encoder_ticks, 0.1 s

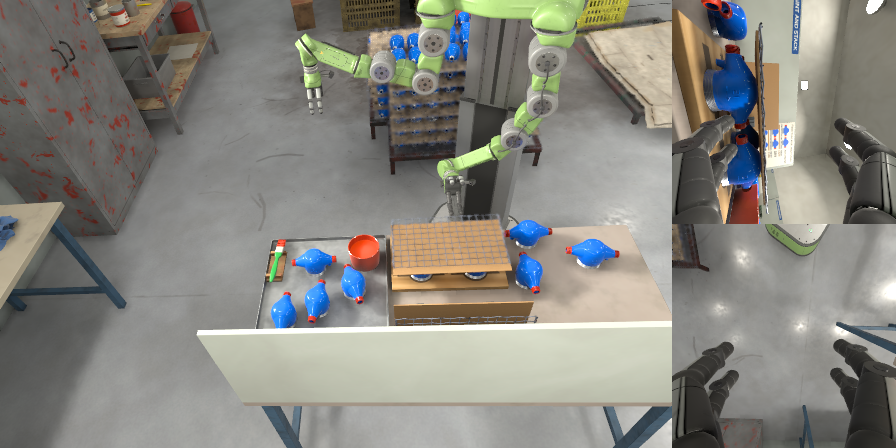R joints 68 9 85 20 117 151 16, 262 -650 310, 0 0 -100, 84 55 0, 111, tips 19 -64 146, 18 64 147, -18 64 147, -18 -64 147. L joints -73 -5 17 45 -41 -140 -5, 374 43 128, 84 49 25, -21 -13 97, 112, tips 19 64 147, 18 -64 147, -18 -64 147, -18 64 147. Torso joints 743. Base. Camera 1606 471 1396, -52 -44 -73, -54 83 -12
2824,2154,3014,2275,3380,3770,2226,111,19,-64,146,18,64,147,-18,64,147,-18,-64,147,1215,1986,2239,2566,1579,455,1986,112,19,64,147,18,-64,147,-18,-64,147,-18,64,147,743,0,0,2048

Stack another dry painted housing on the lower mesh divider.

2824,2151,3008,2282,3384,3764,2230,112,19,-64,146,18,64,147,-18,64,147,-18,-63,147,1216,1997,2227,2557,1584,453,1997,112,19,64,147,18,-64,147,-18,-64,147,-18,64,147,770,0,0,2048
